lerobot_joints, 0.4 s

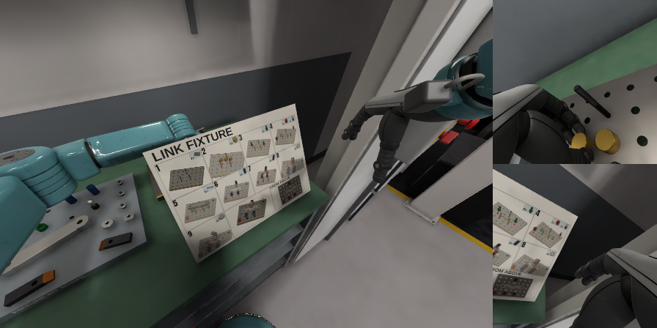R joints 115 58 -69 135 84 -100 75, 405 -208 278, 0 0 -100, 100 0 0, 96, tips 15 -12 123, 21 106 124, 4 106 125. L joints 87 33 -87 81 47 -101 114, 596 283 36, 0 0 -100, -38 -92 0, 17, tips 15 -31 124, 21 -63 125, 4 -61 125. Torso joints 277. Base. Camera 162 2 476, 72 2 -69, 3 -100 0
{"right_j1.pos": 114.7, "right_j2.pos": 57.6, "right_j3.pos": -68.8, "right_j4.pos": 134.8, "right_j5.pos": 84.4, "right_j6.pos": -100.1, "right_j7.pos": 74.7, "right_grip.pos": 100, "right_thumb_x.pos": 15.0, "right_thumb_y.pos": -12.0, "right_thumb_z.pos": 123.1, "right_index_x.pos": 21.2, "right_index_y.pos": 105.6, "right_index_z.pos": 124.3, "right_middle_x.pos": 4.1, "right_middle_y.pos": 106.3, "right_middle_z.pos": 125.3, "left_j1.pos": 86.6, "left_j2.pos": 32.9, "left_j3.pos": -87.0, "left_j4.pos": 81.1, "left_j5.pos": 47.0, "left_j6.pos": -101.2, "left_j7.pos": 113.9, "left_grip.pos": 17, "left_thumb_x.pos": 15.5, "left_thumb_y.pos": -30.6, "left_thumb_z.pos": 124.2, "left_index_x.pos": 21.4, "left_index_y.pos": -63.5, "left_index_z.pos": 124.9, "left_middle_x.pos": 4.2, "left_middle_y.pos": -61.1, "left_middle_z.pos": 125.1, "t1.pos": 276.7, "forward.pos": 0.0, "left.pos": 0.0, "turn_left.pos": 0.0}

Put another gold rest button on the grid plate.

{"right_j1.pos": 114.7, "right_j2.pos": 57.6, "right_j3.pos": -68.8, "right_j4.pos": 134.8, "right_j5.pos": 84.4, "right_j6.pos": -100.1, "right_j7.pos": 74.7, "right_grip.pos": 100, "right_thumb_x.pos": 15.0, "right_thumb_y.pos": -12.0, "right_thumb_z.pos": 123.1, "right_index_x.pos": 21.2, "right_index_y.pos": 105.6, "right_index_z.pos": 124.3, "right_middle_x.pos": 4.0, "right_middle_y.pos": 106.3, "right_middle_z.pos": 125.3, "left_j1.pos": 86.5, "left_j2.pos": 32.8, "left_j3.pos": -87.0, "left_j4.pos": 81.1, "left_j5.pos": 47.0, "left_j6.pos": -101.2, "left_j7.pos": 114.0, "left_grip.pos": 22, "left_thumb_x.pos": 15.3, "left_thumb_y.pos": -27.7, "left_thumb_z.pos": 123.8, "left_index_x.pos": 21.4, "left_index_y.pos": -66.3, "left_index_z.pos": 124.4, "left_middle_x.pos": 3.9, "left_middle_y.pos": -64.1, "left_middle_z.pos": 124.5, "t1.pos": 276.7, "forward.pos": -0.1, "left.pos": 0.1, "turn_left.pos": 0.0}
